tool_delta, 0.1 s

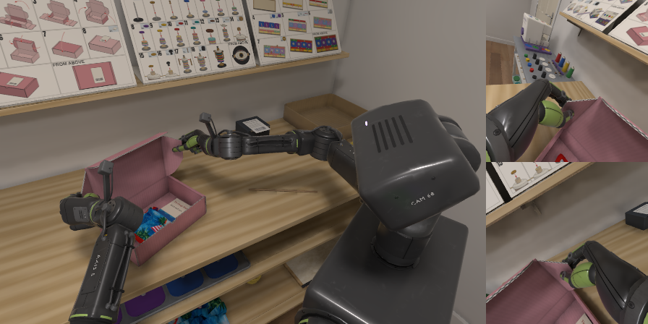R -201 525 832, -89 46 2, 3 0 100, 0, tips 15 41 124, 25 52 126, 5 54 124, -10 43 56, -22 42 51. L -389 527 588, -27 47 84, 95 0 30, 0, tips 16 -39 124, 24 -51 125, 7 -53 125, -10 -43 56, -22 -42 51. Base. Camera 1466, 1 57 82, 100 -2 0

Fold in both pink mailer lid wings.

R501490503497500501500t502522491i495486494m500491496r500499500l500500500 L501510503502500498500t503481492i497511496m499510495r500500500l500500500 B500500500
